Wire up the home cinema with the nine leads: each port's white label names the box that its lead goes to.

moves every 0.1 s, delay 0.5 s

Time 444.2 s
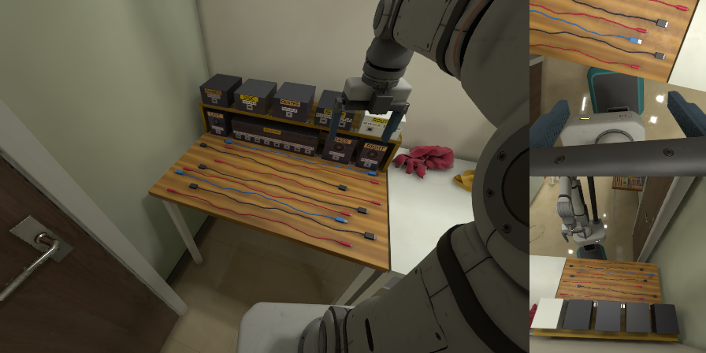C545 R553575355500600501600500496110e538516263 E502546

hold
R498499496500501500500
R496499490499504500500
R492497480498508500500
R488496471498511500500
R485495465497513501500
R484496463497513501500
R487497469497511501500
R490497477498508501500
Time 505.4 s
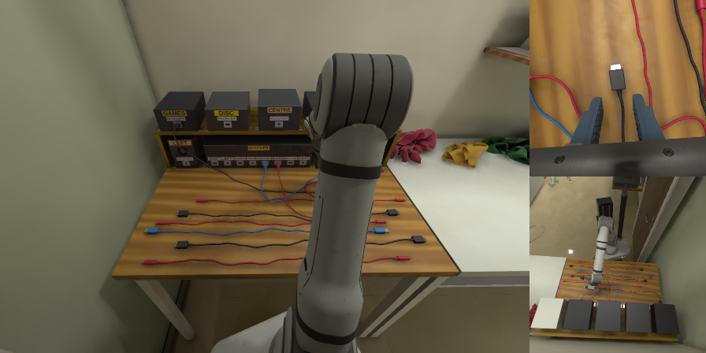C541 R560630395538593499496501400033e527527318 E479541

R503515500
R501512500
R500507500
hold
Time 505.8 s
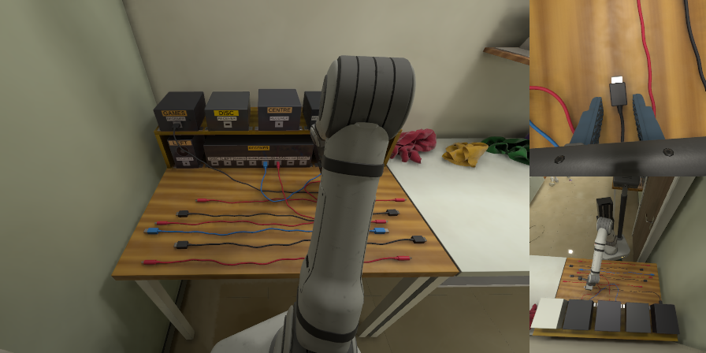C541 R566637395538593501500501400033e530528320 E479541

hold
R500499500500500500467
hold
hold
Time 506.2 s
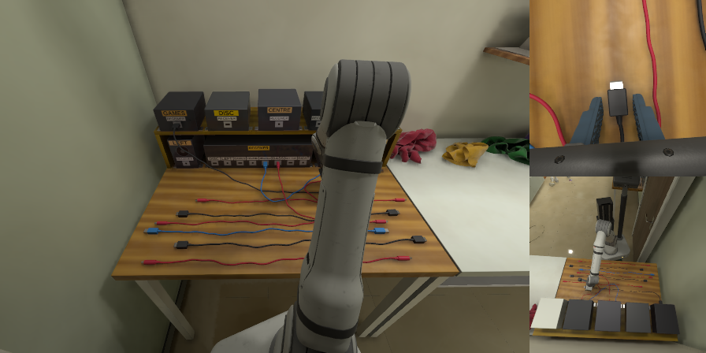C541 R567643395538593501502501400033e531530323 E479541

hold
hold
hold
hold
hold
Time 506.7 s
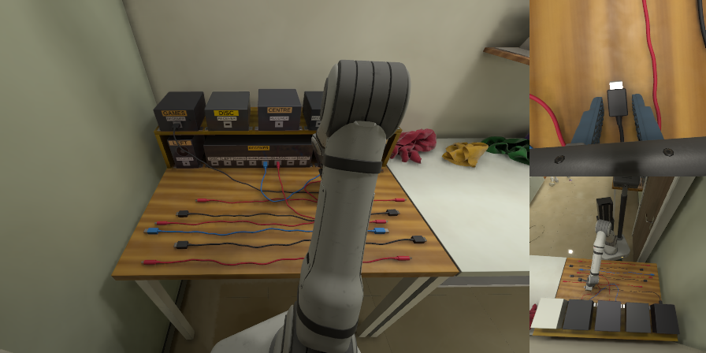C541 R567643395538593501502501400027e531530324 E479541

R500493495500497500500
R499484489500494500500
R497474479501490500500
R493469470500486500500
R488469462500484500500
R483473458500484500500
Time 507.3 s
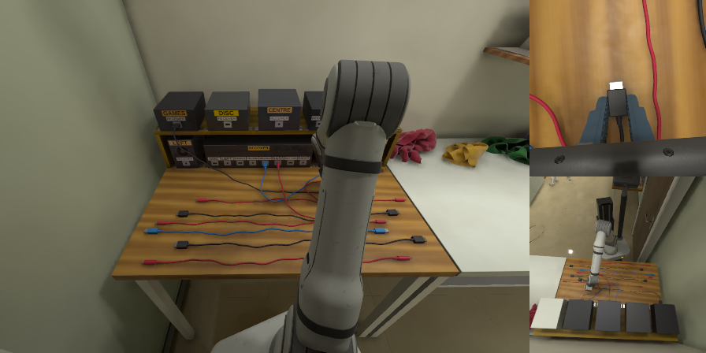C541 R567643395538593501502501400020e531530323 E479541

R481476457499484500500
R479477457499484500500
R474479461499483500500
R469481467500482500500
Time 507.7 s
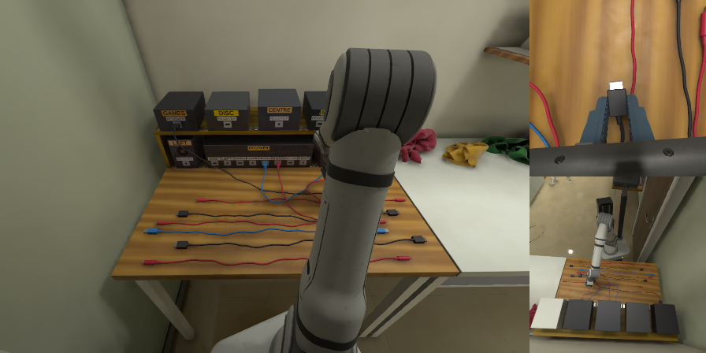C541 R566633387537593507516502401020e529524309 E479541

R464485476499481501500
R459490485499481501500
R453495495499482500500
R449498503500482500500
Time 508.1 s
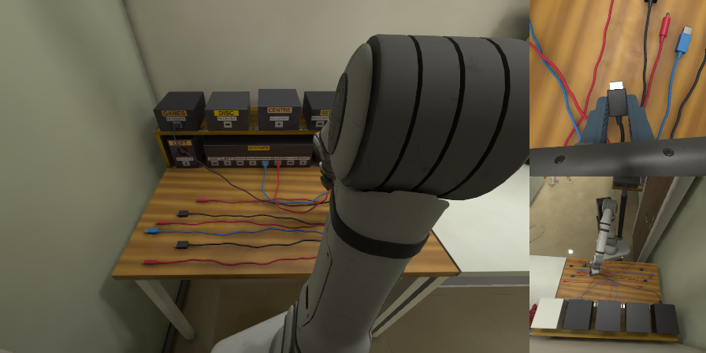C541 R558623369535592516539501408020e523518283 E479541

R447500510500481501500
R446503515500482501500
R447505521500483501500
R448506525500483501500
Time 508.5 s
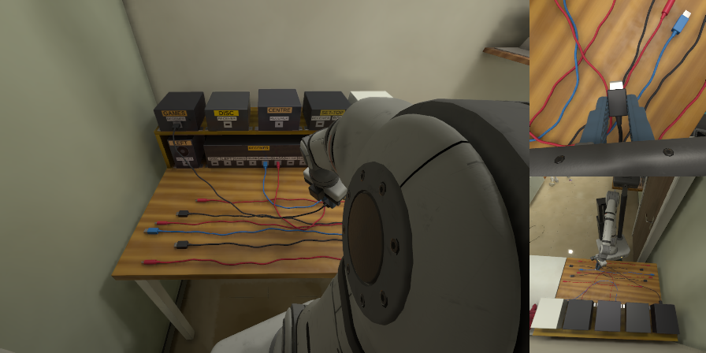C541 R543616358529592525563501422020e521519261 E479541

R450507529500483501500
R452507533500484501500
R456508537500485501500
R460508541500485500500
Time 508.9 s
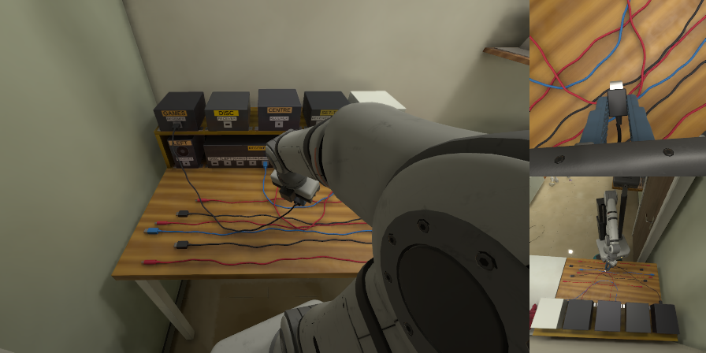C541 R521616360522592532581500441020e525519262 E479541

R465508545500486500500
R470509548500487501500
R474510550501488501500
R476510551501489500500
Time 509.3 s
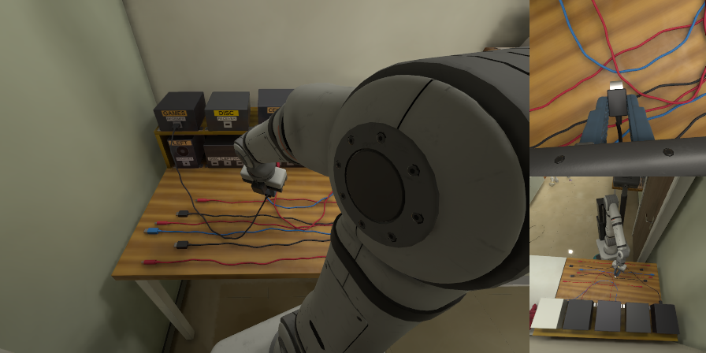C541 R500619372514592536593501463020e522518276 E479541

R478512549501490500500
R481515546500492500500
R487520540500494500500
R492524534501496501500
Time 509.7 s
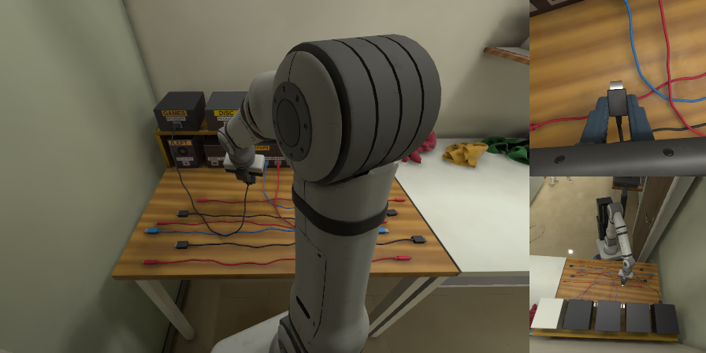C541 R485622390506593537598500483020e513520295 E479541

R496523525501498501500
R499519516
R500511508
hold
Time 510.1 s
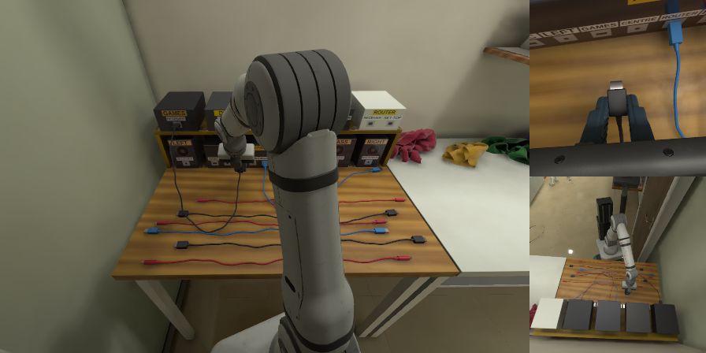C541 R476627410501592538600500497020e506526313 E479541

hold
hold
hold
R499500504
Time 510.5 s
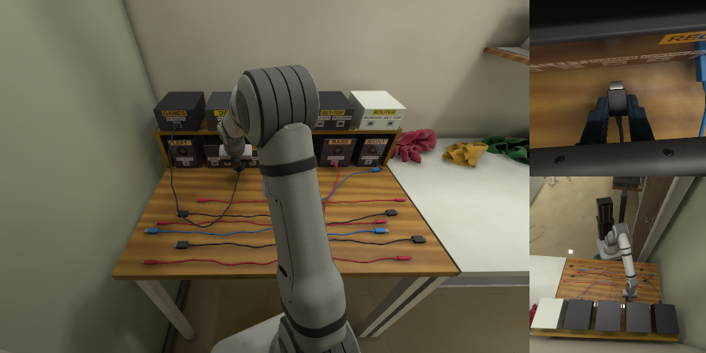C541 R474636421499592538600501501020e503533325 E479541

R499500507
R500501508
R500500507
R500500507
R500500507
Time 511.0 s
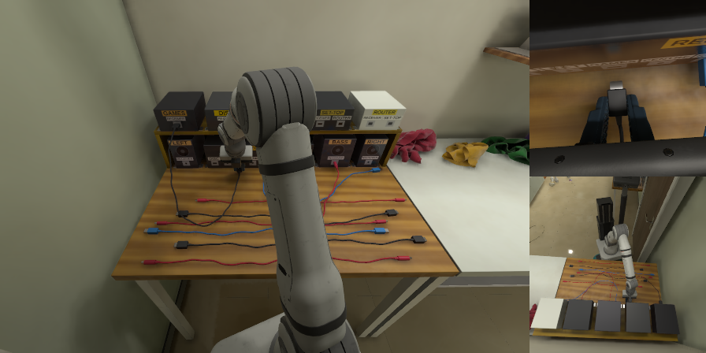C541 R474637422499592539600501501020e502533326 E479541

R501500507
R500499508
R500499511
R500500513
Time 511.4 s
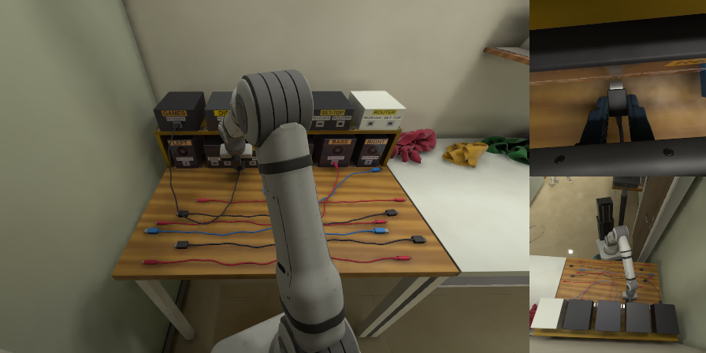C541 R473637425499592539600501501020e502535328 E479541

R500500513
hold
R500500506
R500499502
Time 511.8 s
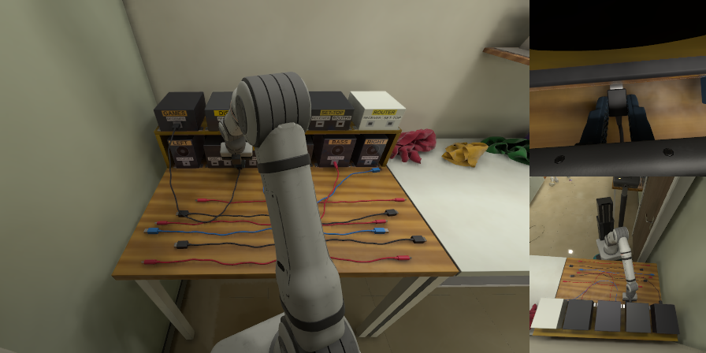C541 R473637427499593537600500501020e502536330 E479541

R500499500
R500499498
hold
R500499498
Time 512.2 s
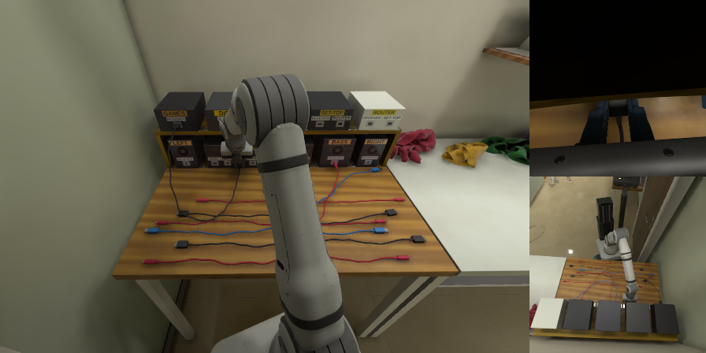C541 R473637429499593537600500501020e501537332 E479541

hold
hold
R500499500
R500499501500500500513
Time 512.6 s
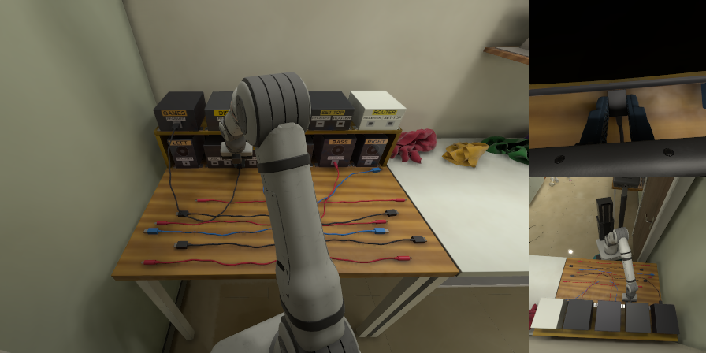C541 R473637428499592539600501501020e502536330 E479541

R500499502
hold
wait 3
R500491497
R500480493
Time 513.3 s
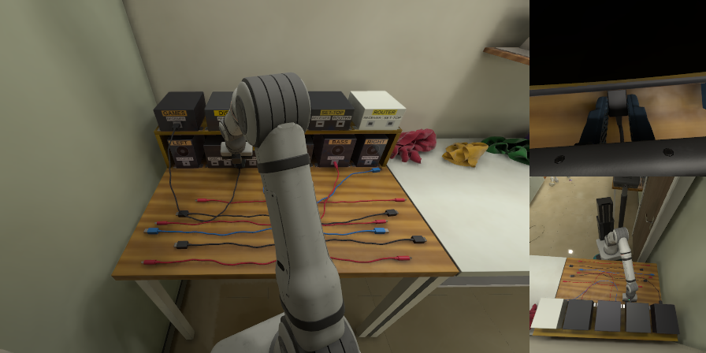C541 R473637428499592539600501501025e502536331 E479541

R500468487500501500500
R501462482500503500500
R501459475500506500500
R501460468500509500540
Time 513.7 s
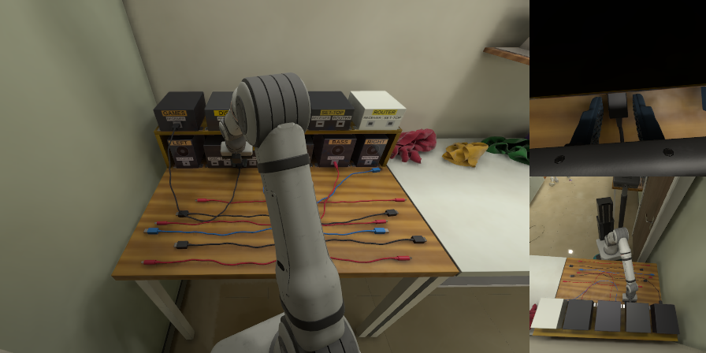C541 R473637428499592539600501501033e502536331 E479541

R502461462500511500540
R505463459499514500540
R512465460499516500540
R522469464499517500540
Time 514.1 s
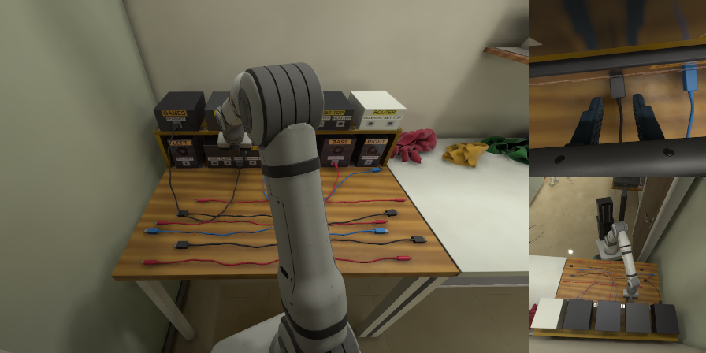C541 R474623422500592539600501498033e504531323 E479541

R536480476499517500535
R548492490500516500500
R555501501500515499500
R557505505499515499500
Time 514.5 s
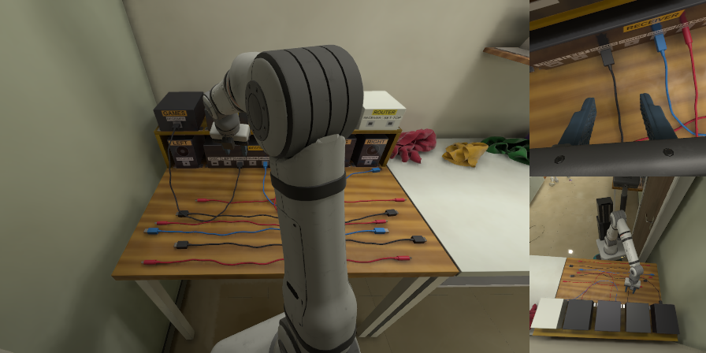C541 R475607406507592538598501480053e508523306 E479541

R557507508499515500500
R556509509500514500500
R556510509500514499500
R556510510500514499500
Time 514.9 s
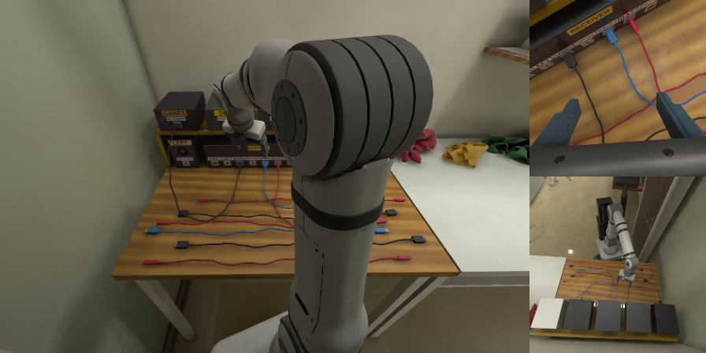C541 R492600398515592536591502458089e514520294 E479541

R556510511500514500500
R555510510500514500500
R555510510500514499500
R555510510500514499500
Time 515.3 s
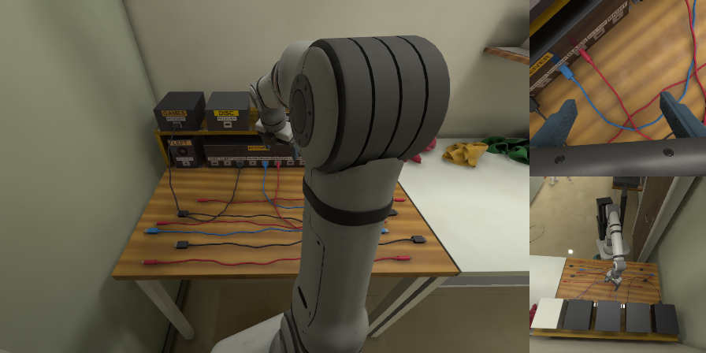C541 R516603401522592531579502439093e518520295 E479541

R556509510500514499500
R556510510500513500500
R555510510500513500500
R555510509501514499500
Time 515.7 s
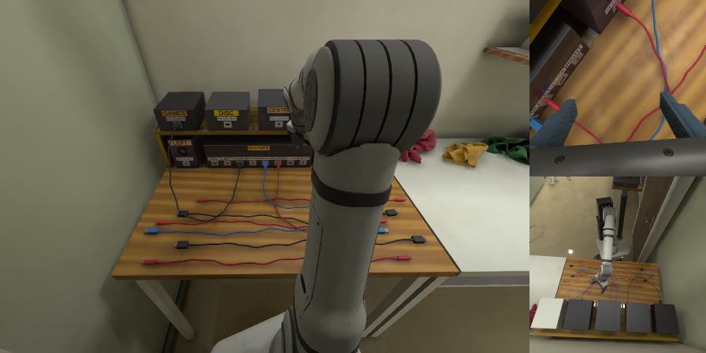C541 R540607405528593525565501424093e521521302 E479541

R554510509500514499500
R554511510500514499500
R554513510500514499500
R552517509500514500500
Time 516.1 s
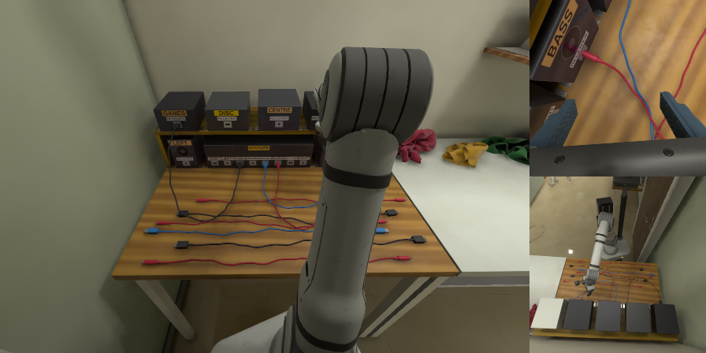C541 R564612409532593519549501413093e528524311 E479541

R548523508500513500500
R542528507501512499500
R530525505501510499500
R519518503500507499500
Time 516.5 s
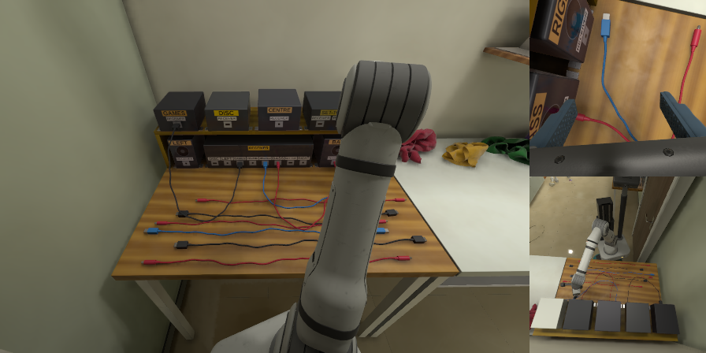C541 R587616413536593512529501404093e537530322 E479541

R509509501
R502503500
hold
hold
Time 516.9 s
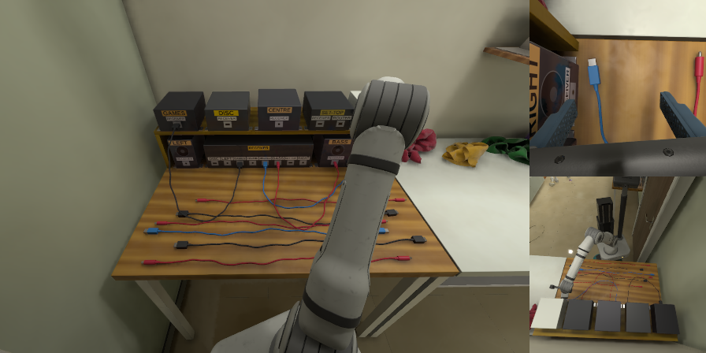C541 R606626416537593505511501401093e547540333 E479541

R506505503500498500485
R513510505500495500500
R518516506500493501500
R519517506500492500500
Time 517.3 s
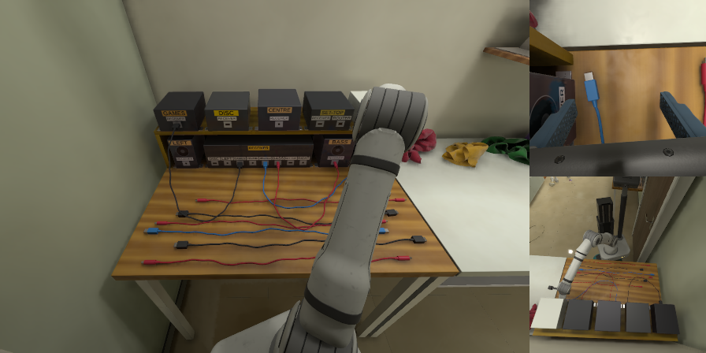C541 R610630417538592503506501400093e551544337 E479541

R515518505500494500500
R507517503501497500500
R500515500
R497511499
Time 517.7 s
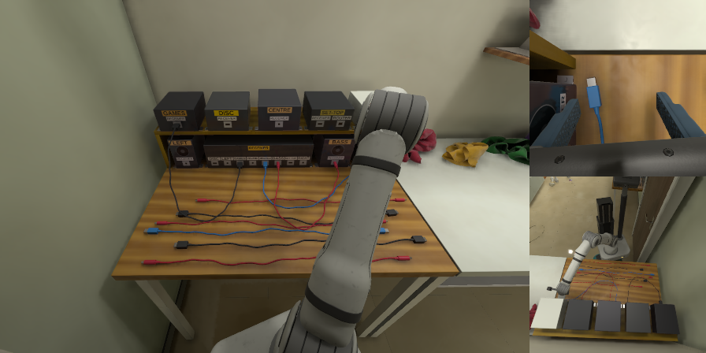C541 R613633418538592505511501401081e552545338 E479541

R493506499
R491502499
R494500499
R498500499
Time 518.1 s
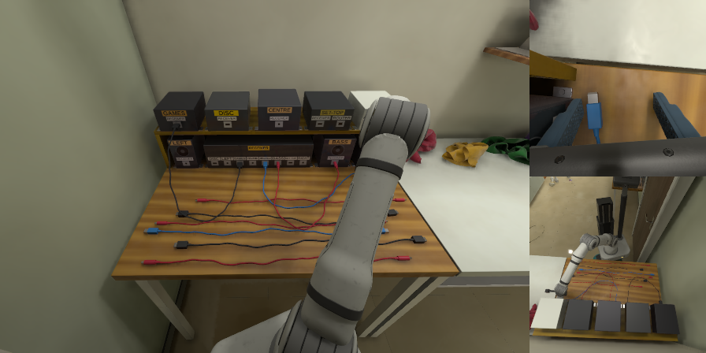C541 R618640420537593508518501402078e556549340 E479541

hold
R500499500500500500460
R500499500500500500460
R500500500500500500460
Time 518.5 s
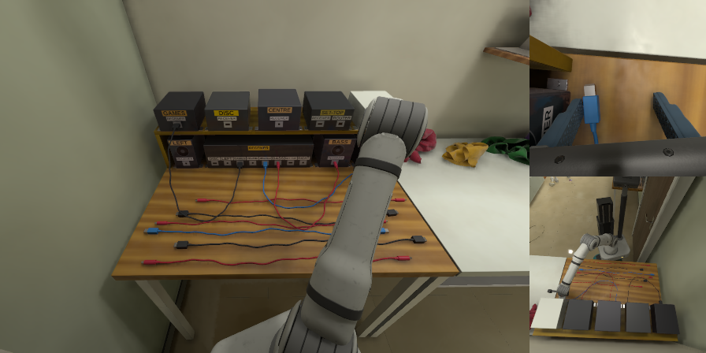C541 R616643420537592508518501402078e555549341 E479541

R500500500499500500460
R500500500499500500460
R500500500500500500460
R500500500501500500460
R500500500500500500464
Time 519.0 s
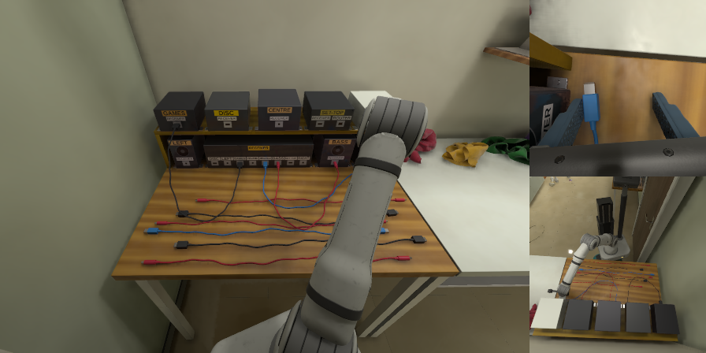C541 R615643420537592508518502402072e555549340 E479541

hold
hold
hold
hold
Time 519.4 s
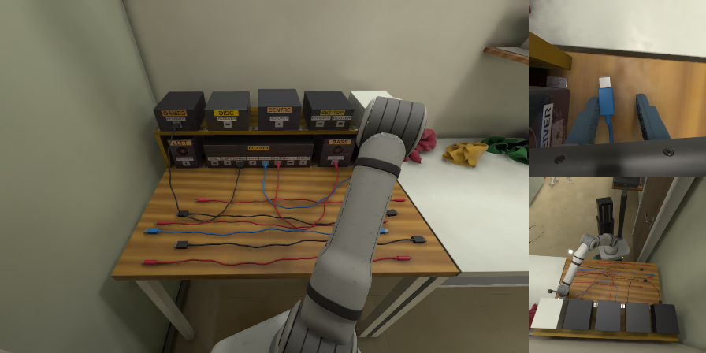C541 R615643420537593508518501402036e555549341 E479541

hold
hold
R500491499500498500500
R499481497500496500500
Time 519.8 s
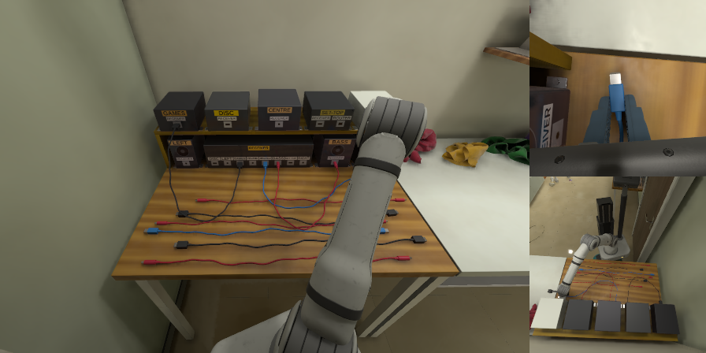C541 R615643420537593508518501402015e555549341 E479541

R499468494501493500500
R499460493500491500500
R499453492500488500500
R499451491500486500500
R499451489500484500500
R499452489500483500500
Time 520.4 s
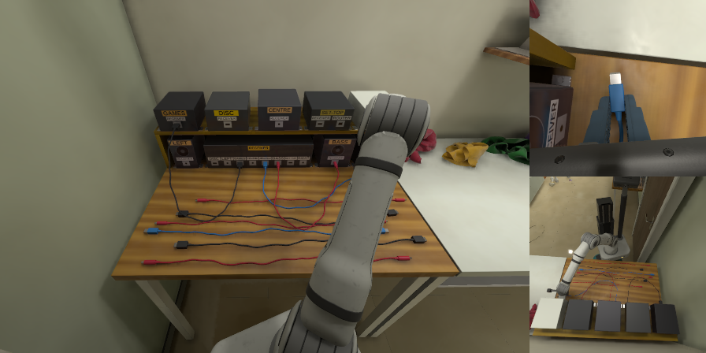C541 R615638419537592509522501402015e554547339 E479541

R498454490500483500500
R498457491499482500500
R496463491499482500500
R494469492500482500500
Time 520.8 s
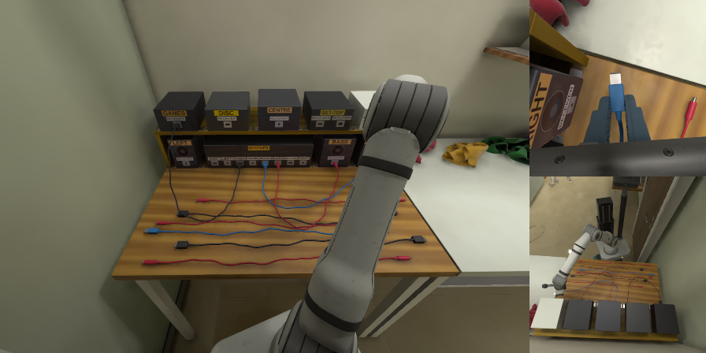C541 R615618415535592516540501408015e551538329 E479541

R491476493500482500500
R490482495500482500500
R488488496500482500500
R486492496500482500500
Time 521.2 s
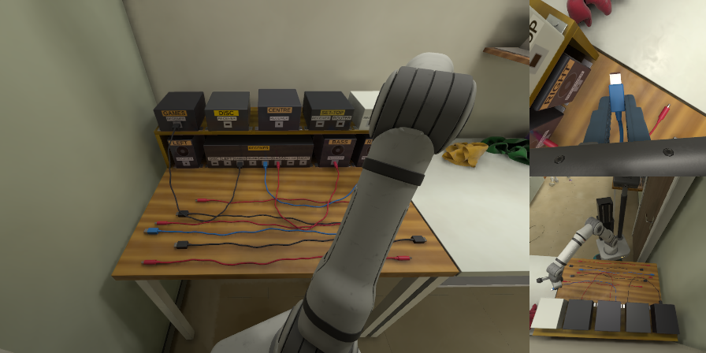C541 R614599411530592524562500422015e548532320 E479541

R485496497500482500500
R484500497500482500500
R484501497500482500500
R483502498500482500500
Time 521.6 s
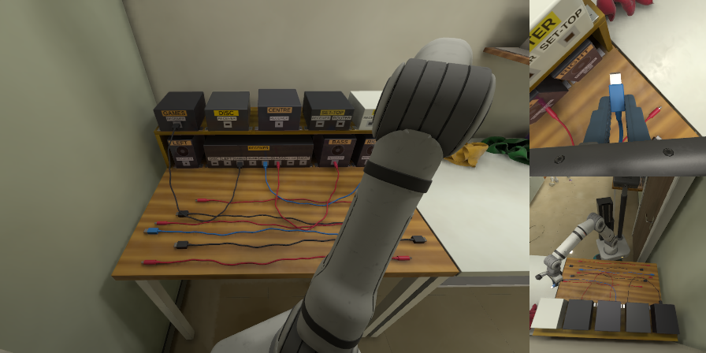C541 R610589408523592531581500441015e546528313 E479541

R484503502500483500500
R486505507500483501500
R489509518499485501500
R492512528500488500500
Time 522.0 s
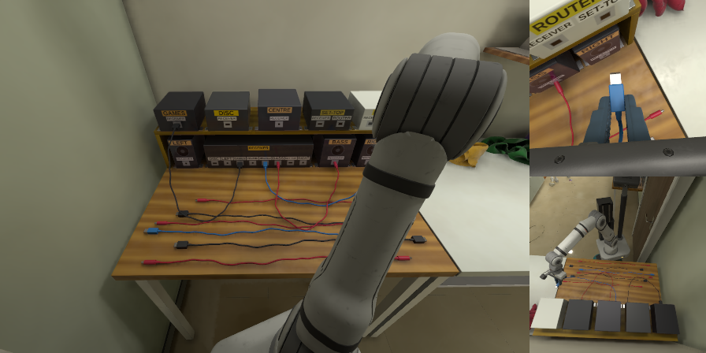C541 R603588407514592536594500465015e544526309 E479541

R495511529500492500500
R498507521500495500500
R500503511
hold
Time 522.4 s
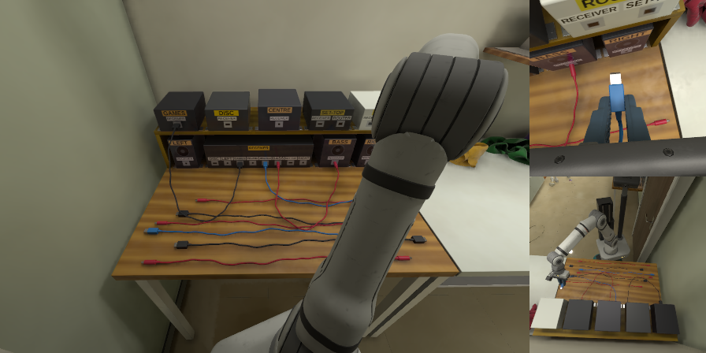C541 R597589409504592538599500490015e543526308 E479541

hold
hold
R500500504
R500500508
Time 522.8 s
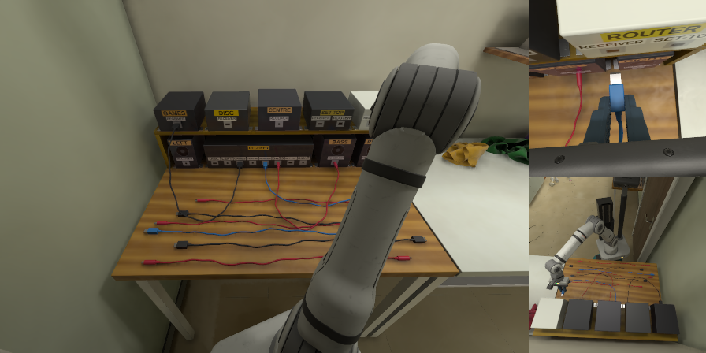C541 R595594419500593538600500501015e547530317 E479541

R500501511
R500500511
R500499509
R500500508
